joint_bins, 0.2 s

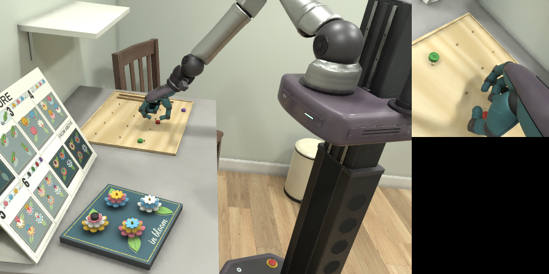R joints 84 73 34 92 4 -1 -67, 412 -402 858, 0 0 -100, 96 -26 0, 16, tips 18 25 107, 17 68 108, 6 43 74, -10 40 66, -22 39 60. Torso joints 830. Base. Camera 660 720 1429, -33 -82 -48, -94 31 11

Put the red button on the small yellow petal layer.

132 132 128 119 125 136 127 42 128 128 128 128 128 128 128 128 128 128 128 128 128 128 128 128 128 128 128
